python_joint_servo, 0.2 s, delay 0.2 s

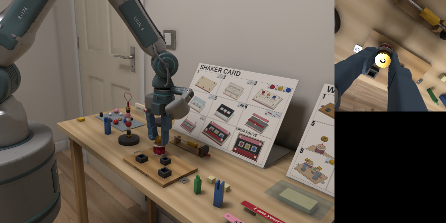R joints 13 30 116 0 33 133, 499 -111 866, 0 0 -100, 54 -84 0, 28. Torso joints 148. Base. Camera 177 -872 1245, 38 87 -32, 92 -40 2
arm.servo_j([0.233, 0.525, 2.027, 0.006, 0.583, 2.329])
arm.gripper.move(0.028)
torso.move(0.148)
base.move(0.000, 0.000, 0.000)

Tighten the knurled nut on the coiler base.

arm.servo_j([0.244, 0.515, 2.052, 0.003, 0.565, 2.934])
arm.gripper.move(0.001)
